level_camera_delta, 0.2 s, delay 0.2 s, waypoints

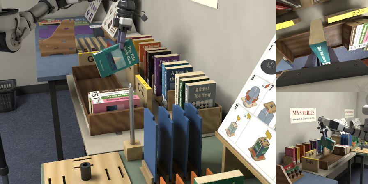R -86 393 1541, -19 97 -12, 26 -7 -96, 37. Base. Camera 630, -1 37 93, 100 2 0

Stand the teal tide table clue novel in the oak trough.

R480575381483504530490 B500501500
